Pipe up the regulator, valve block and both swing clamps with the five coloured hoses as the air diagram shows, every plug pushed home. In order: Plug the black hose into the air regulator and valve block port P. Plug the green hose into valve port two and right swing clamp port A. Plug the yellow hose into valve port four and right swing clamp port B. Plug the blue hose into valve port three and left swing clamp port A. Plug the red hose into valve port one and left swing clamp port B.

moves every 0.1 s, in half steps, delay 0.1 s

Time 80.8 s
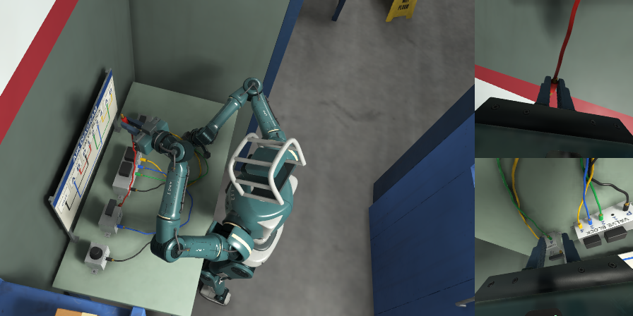C560 R506932505456587523454500411032e578871549 L464791444420522556443499418013e502828356

L591504506499528497500e506502481
L592504504498528496500e506502485
L592514504496528495500e503502486
L586532503494526494500e500506484
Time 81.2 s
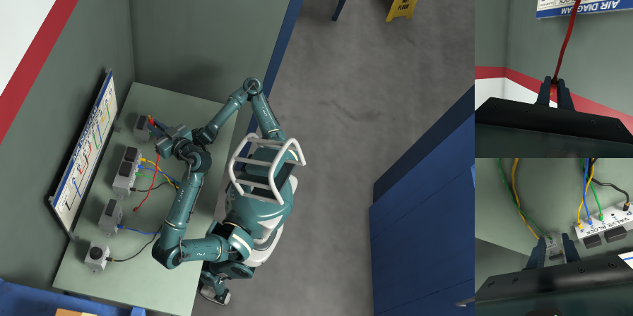C560 R506932505456587523454500411032e578871549 L484791445433524570427499431013e504828352

L564562502492518491500e494516483
L541588500486510488500e489522482
L521604500484506488500e486526480
L510610499482502487500e483528481
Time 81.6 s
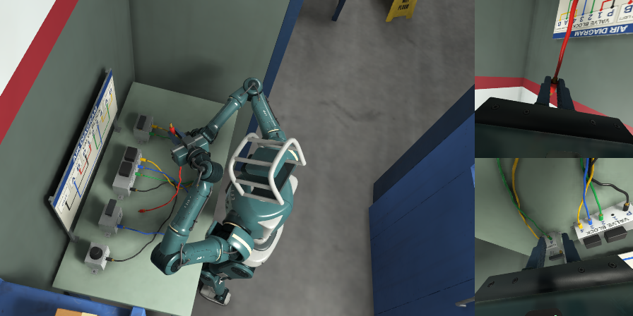C560 R506932505456587523454500411032e578871549 L499804445445533577418500442013e503831348

L505612498482500487500e484528484
L505612498482500487500e486526488
L506606497484500488500e486526488
L505598496485500489500e486524492
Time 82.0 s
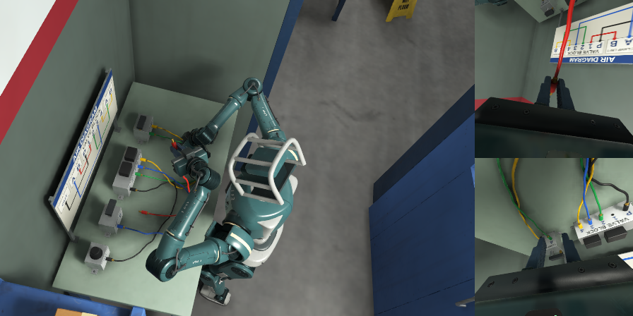C560 R506932505456587523454500411032e578871549 L501829444450547572418500443013e499837344

L504576498487500490500e490518494
L503552499492500493500
L503528499495500497500
L500508500498500499500
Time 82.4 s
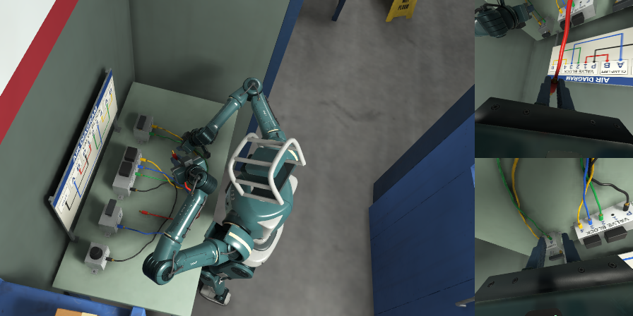C560 R506932505456587523454500411032e578871549 L502846444453557568418500443013e497842343

L500500500
hold
hold
hold
L494514490498496496500
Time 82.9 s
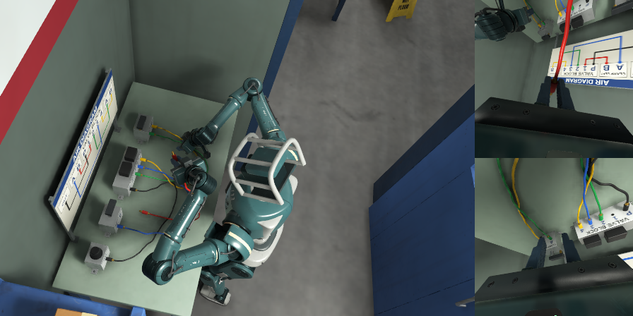C560 R506931505456587523454500411032e578871549 L502847444454557567418500443013e497842343

L487534479495490493500
L477556464493484489500
L471572454489480482500
L469580450489478480500
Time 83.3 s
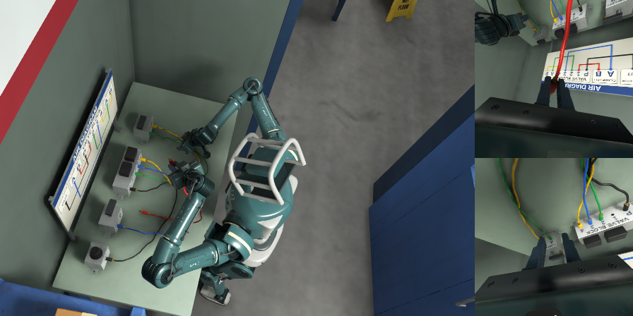C560 R506931505456587523454500411032e578871549 L499854439452562562422502438013e496845340

L468584447488478481500e504536465
L469584446488476481500e506536465
R499500497 L469586446488476481500e507540467
R491504483500498500500 L468586447486476480500
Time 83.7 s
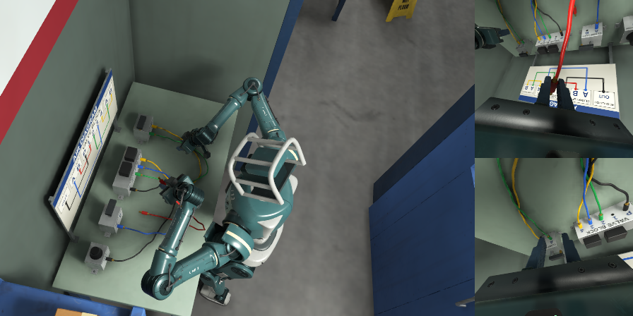C560 R506931505456587523454500411032e578871549 L492872428452574548435507425013e497854332

R483506465500494500500 L469584446487476479500
R473508443500492500500 L471582447489478480500
R464510426500490500500 L471582447488478481500
R459512415500488500500 L469584446488476481500
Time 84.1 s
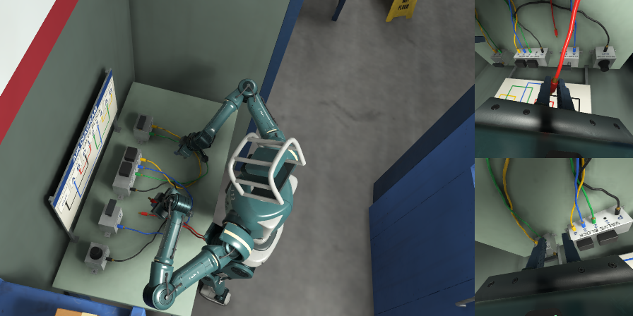C560 R502933498455587522457500410032e570871546 L485891416458585532450508414013e499864326

R458514412500486500500 L471582447488476481500
R457514409500486500500 L472582448488476481500
R457512409500488500500 L471582449489478482500
R458514412500488500500 L469580457490482485500
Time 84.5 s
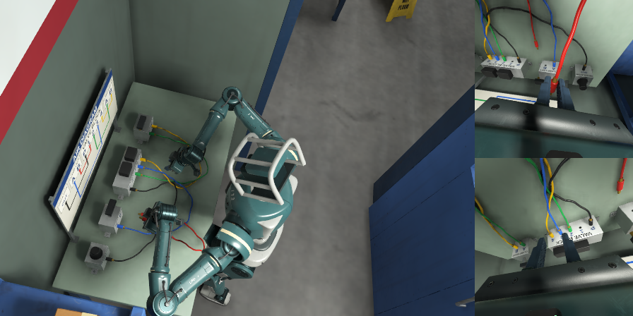C560 R493936478453587517466501406032e554873534 L478910404466593516468505405013e501872321

R458514412497486501500 L469578466491484488500e504514493
R458514412497486501500 L469576478493488492500e498510499
R458516412500486500500 L471572486497492494500e496512502
R459524415500488500500 L472570493498496496500e491510508
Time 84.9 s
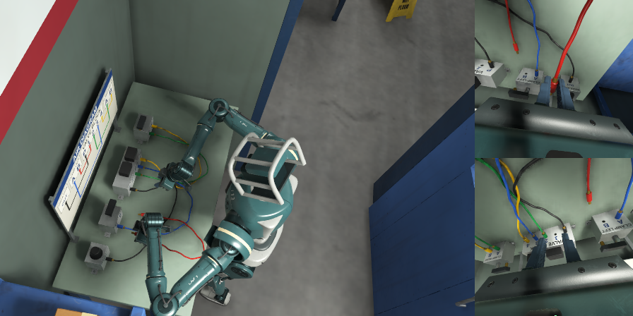C560 R483939459452587512475500403032e541876519 L471928396474596506480501402013e502876319

R463536419500490500500 L468568500498498499500
R469554437 L468566505
R476564454499498502500 L470564504
R483554470 L476552505
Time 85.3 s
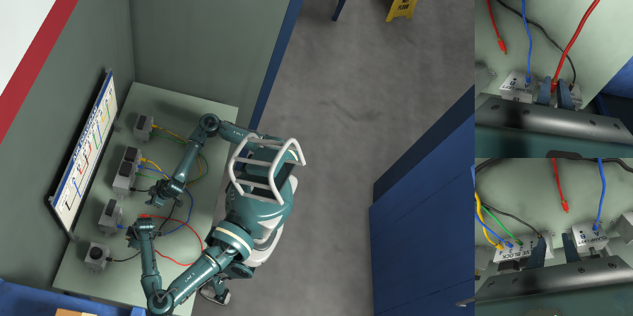C560 R475947442452587510482501402032e533882502 L464944396476597504482500402013e499878322

R489538482 L482538504
R495520493 L492518502
hold
hold
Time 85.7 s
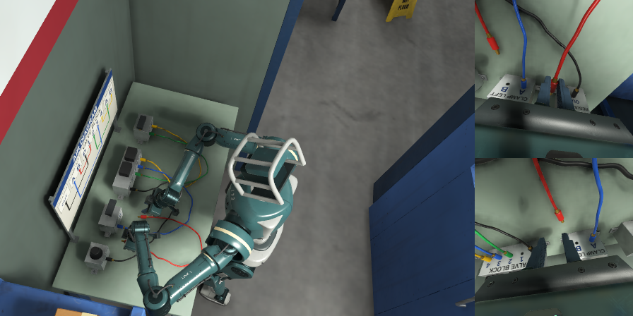C560 R473956437451587509483500402032e532887496 L460952397476597505482500402013e497880324

L500500500
hold
hold
hold
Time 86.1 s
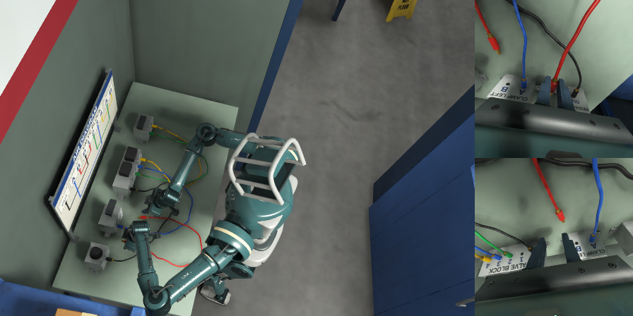C560 R473956437451587509483500402032e532888497 L461952397476597505482500402013e497880324

hold
hold
hold
R498508495500492500500
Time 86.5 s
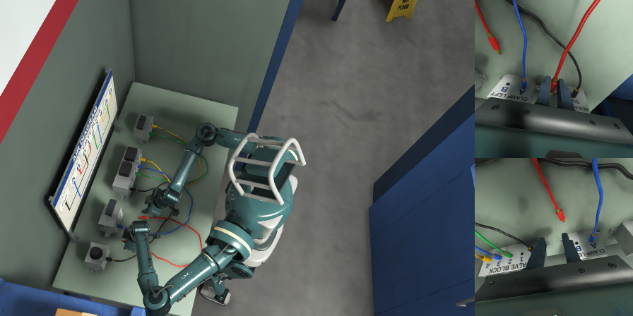C560 R473956437451587509483500402032e532887497 L461952397476597505482500402013e497880324

R498518487500484500500
R497532477500476500500
R495540472500470500500
R498552478500478500500
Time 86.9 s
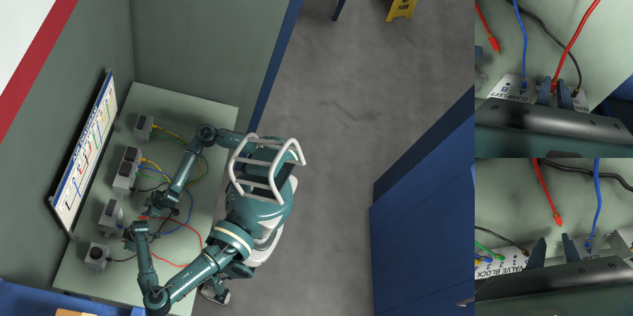C560 R472960434450587503494500400032e532889496 L461952397476597505482500402013e497880324

R499556490500488500500
R500548496
R501530498
R500514500
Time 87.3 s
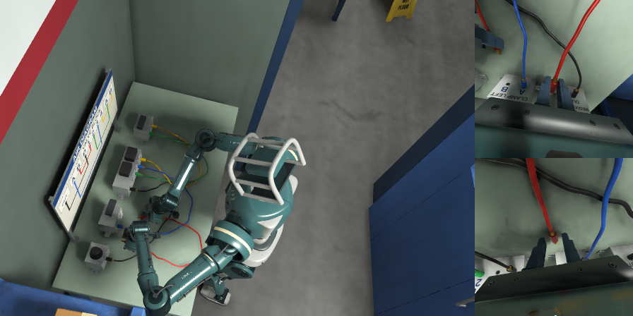C560 R472971431450587497505500400032e532896494 L461952397476597505482500402013e497880324

hold
R500504500500500500468
hold
hold
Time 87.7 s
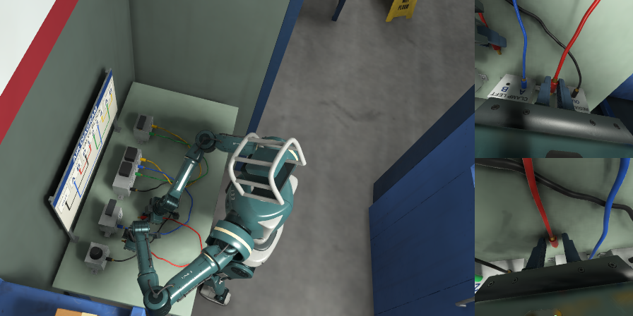C560 R472972431450586497505500400029e533896494 L461952397476597505482500402013e497880324

hold
hold
hold
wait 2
R500484504 L499500506
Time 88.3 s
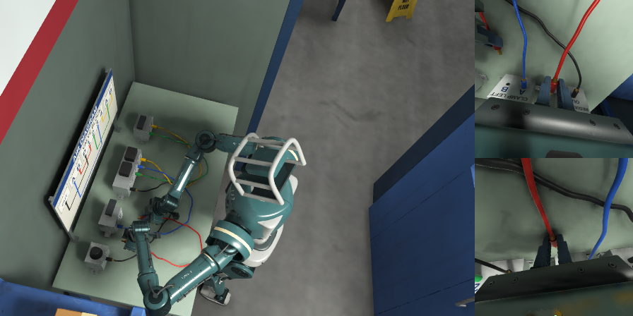C560 R472972431450586497505500400013e533896493 L461952397476597505482500402013e497880324

R500460512 L499500513
R503438531500504500500 L502500522
R509428553500510500500 L503500527
R512432576500514500500 L504502534
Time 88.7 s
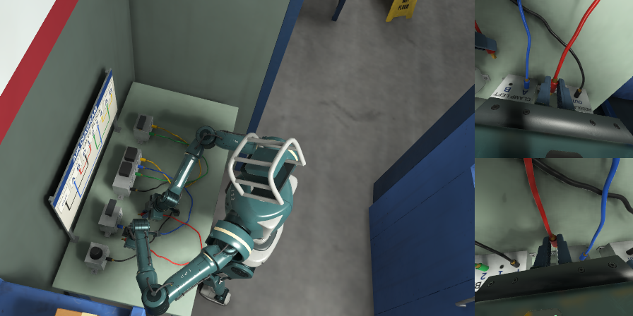C560 R472964434450586498504500400013e533891498 L461952399476597505482500402013e495880326

R511444589500516500500 L502502540
R508462599500516500500 L501500542e475492536
R503478605501516498500 L502500540
R497496606499514497500 L504502534
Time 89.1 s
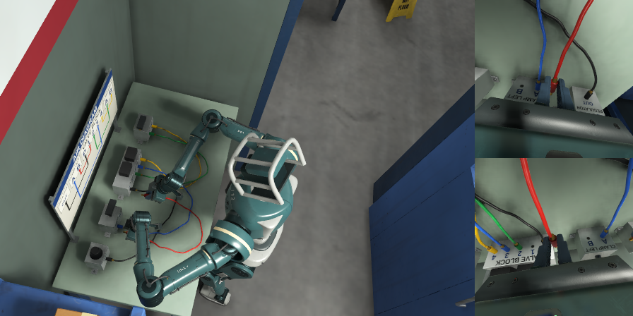C560 R474952453450586504493500400013e538882513 L461953408476597505482500402013e490880333

R493508597501510498500 L503502527
R493510577500508500500 L502500522
R495508553500506500500 L501500514
R497506526 L501500507
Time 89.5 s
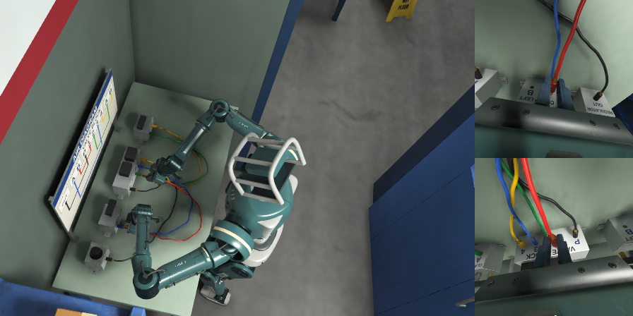C560 R474953474451587508484500401013e545881525 L462953414476597505482500402013e486879339

R499502506 L499500502
hold
hold
R492510491 L498512512501498503500
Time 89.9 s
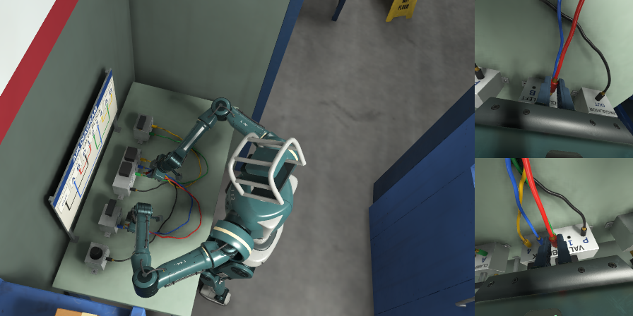C560 R473953477451587508483500401013e546882526 L462953415476597505482501402013e486879340

R483522481 L492524526502498505500
R475536475502500501500 L490536538502500508500
R473542471501500503500 L489542544502500508500
R476536473 L492538539501500507500
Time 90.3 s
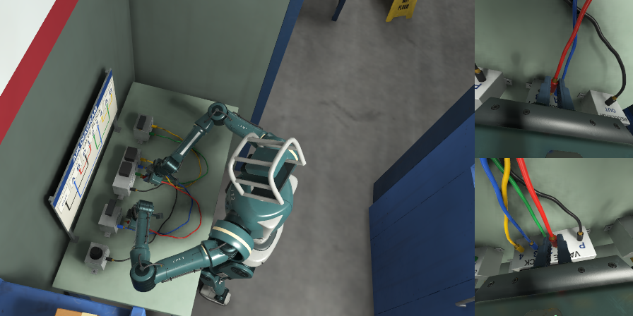C560 R469959473451587509483501401013e543885522 L461959422472596506482501402013e483882345

R480524482 L490526529502500505500e488508533
R484512491 L488512516
R485502498 L484502507
R483498502 L483500502
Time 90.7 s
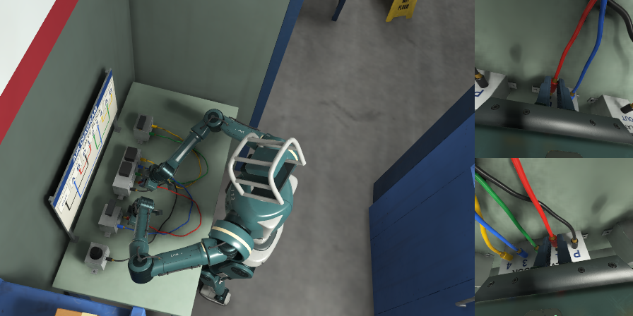C560 R465964469450586509483500401013e540889516 L458964427469595507483501402013e481884353

R485500503 L485500503
R485500503 L485498503
R485500503 L485498503
R485500503 L485500503
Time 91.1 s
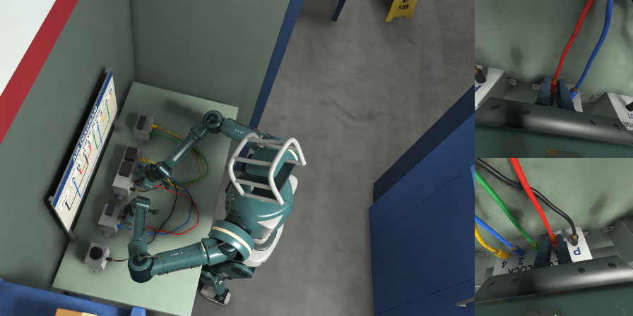C560 R461964470451586509483500401013e539890515 L455964428469595507482501402013e480884354

R482500504 L482500504501500503500
R487500502 L483500502
hold
hold
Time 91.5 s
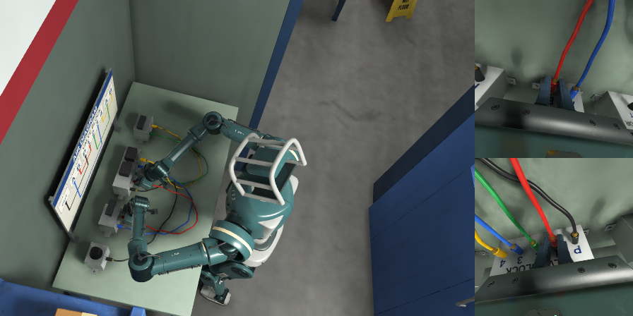C560 R460964470451587509483500401013e539890513 L454964428470595507482501402013e480885354

hold
R480500503 L479498504
R470500504 L469498506
R465500505 L459500507
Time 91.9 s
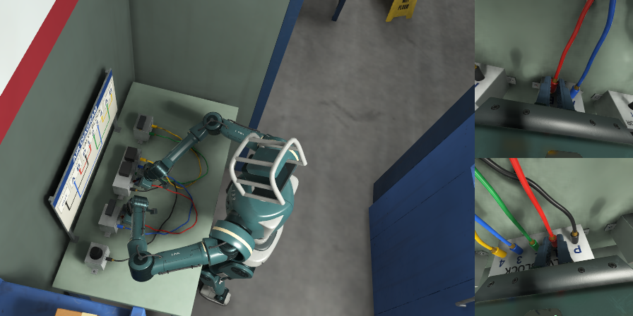C560 R459964470452587509483501401013e538890513 L453964428471595506482501402013e480885354

R459500507 L454500508
R459500507 L449500508
R455500507 L447500509
R454500508 L451500509
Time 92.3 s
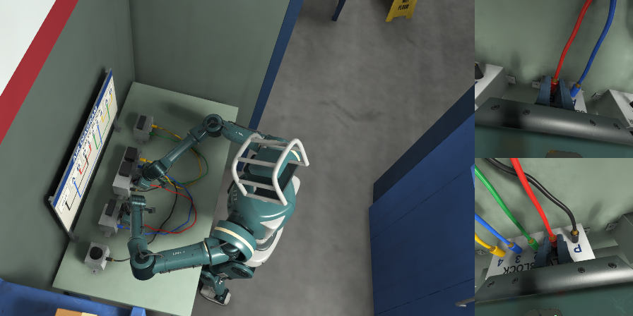C560 R458964471453588509483501401013e538891511 L452964428473596506482501402014e480885356

R457500508 L455500507
R469500506 L467502506
R482500504 L480502503e501492494
R493500501 L493502501
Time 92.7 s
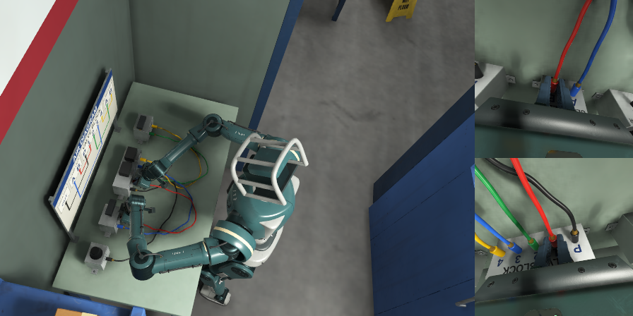C560 R458964471453588509483501401013e537891511 L452964428472596506482501402013e480885356

R501500498 L501502498
R503500499 L503500499
hold
hold
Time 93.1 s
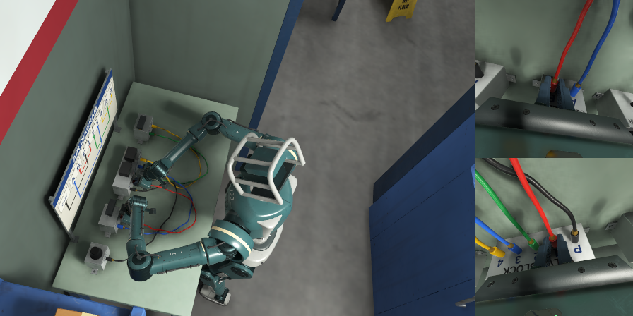C560 R458964471450586509483500401013e538890513 L452964428469595507482501402013e480884354

R503498499500500500519 L503500499499500502519
hold
hold
hold
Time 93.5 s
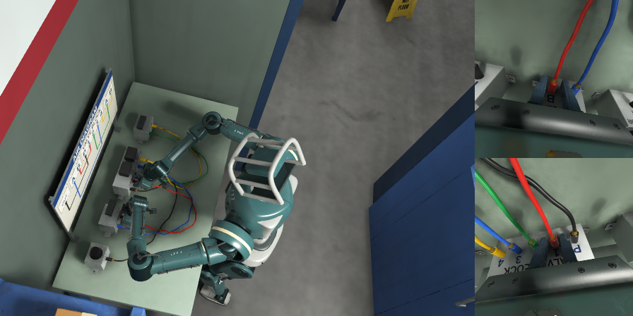C560 R459963470450586509483500401029e538890513 L452964428469595506482501402032e480884355

R500500500
R508486498 L508486498
R518470496500500500510 L516470495500500500510
R529452498 L527452492
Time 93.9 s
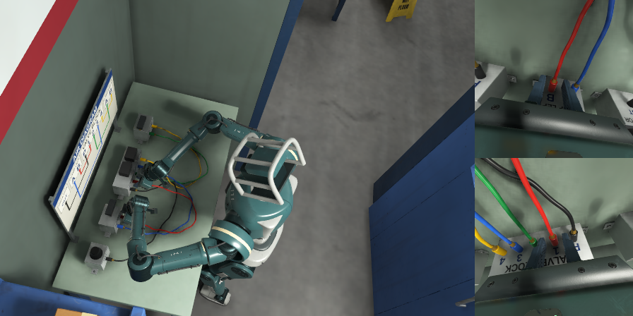C560 R460961470450586509483500401032e539889514 L454962428469595506482501402033e480884354

R539438499 L538438489
R550432505 L546432480
R556432511 L551434471e517468457
R561434514 L554436466
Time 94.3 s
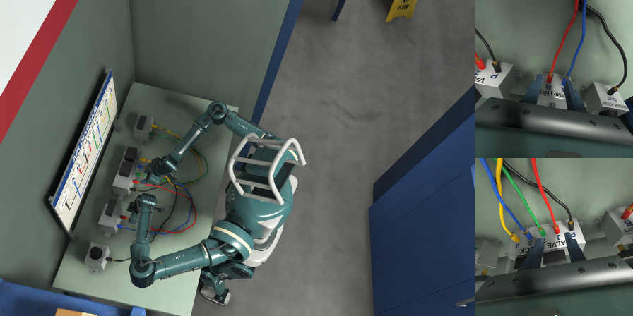C560 R470948471450586509483500401042e542881521 L462948424468595507482501402042e482879348

R562434517 L553436463
R557440516 L549440466
R554446514 L546446468501500498500
R540458511 L534460476
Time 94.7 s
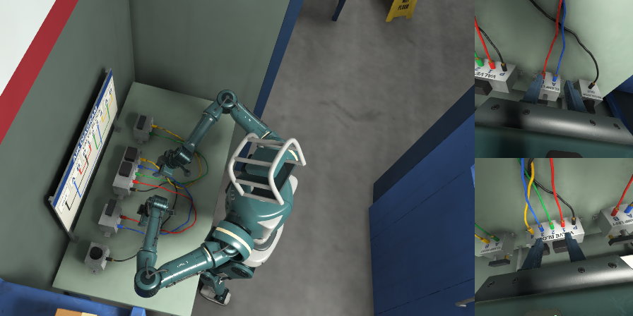C560 R483934474450586508483500401042e550871530 L473934416468595507482501402042e487873339

R526474508 L522474485
R511488504 L511488493
hold
R500500500
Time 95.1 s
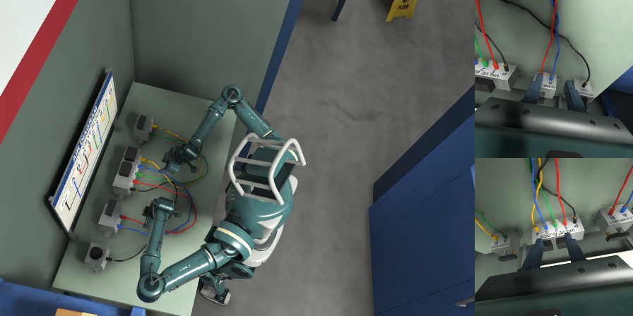C560 R488929475450586508483500401042e554867533 L478929413469595507482501402042e490872334

R500500500
L500500500
hold
hold
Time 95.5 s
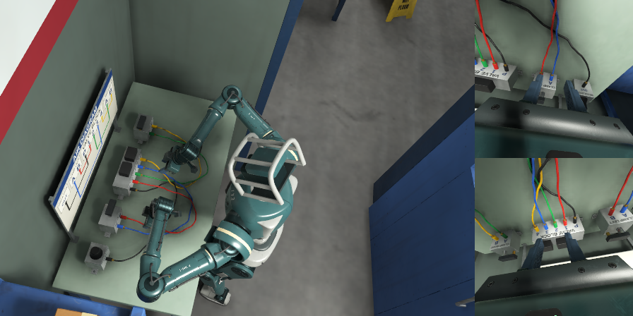C560 R488929475451587509483500401042e554867533 L478929413469595507482501402042e490872334

hold
hold
hold
hold
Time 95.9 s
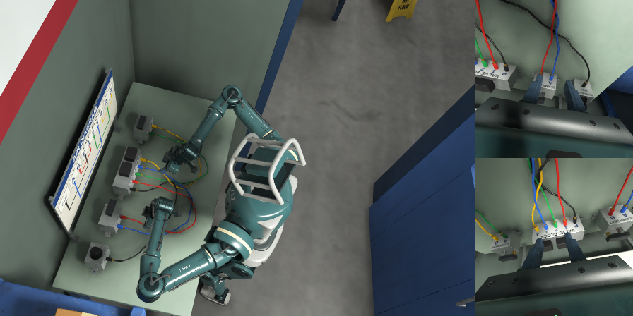C560 R488929475451587509483500401042e554867533 L478929413469595507482501402042e490872334

done
